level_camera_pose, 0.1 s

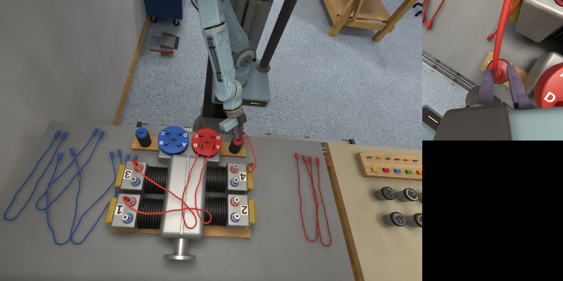R 200 720 422, 40 77 -50, -78 1 -62, 21. Base. Camera 883, 9 88 46, 99 -10 0
R550680355540577450422501438021 B500500500

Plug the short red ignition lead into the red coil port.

R550680356540577450422501438028
